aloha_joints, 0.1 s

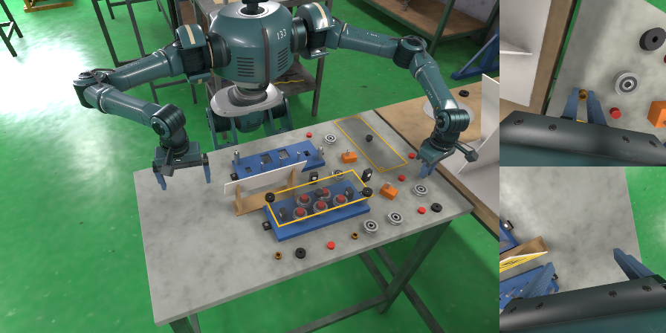R joints 99 70 -93 108 -85 94 -132, 422 -342 993, 0 2 -100, -17 -98 -2, 110. L joints 84 49 -95 66 -90 81 -153, 554 387 877, -1 1 -100, 17 -99 -1, 16. Torso joints 383. Base. Camera 1042 -352 1656, -66 21 -72, 33 94 -3
[1.473, 0.860, -1.651, 1.152, -1.574, 1.414, -2.678, 0.15, 1.735, 1.223, -1.628, 1.886, -1.478, 1.634, -2.303, 1.00, 0.383, 0.000, 0.000, 0.000]

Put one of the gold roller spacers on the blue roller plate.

[1.507, 0.894, -1.646, 1.336, -1.586, 1.452, -2.545, 0.09, 1.734, 1.223, -1.628, 1.885, -1.477, 1.634, -2.303, 1.00, 0.383, 0.000, 0.000, 0.000]
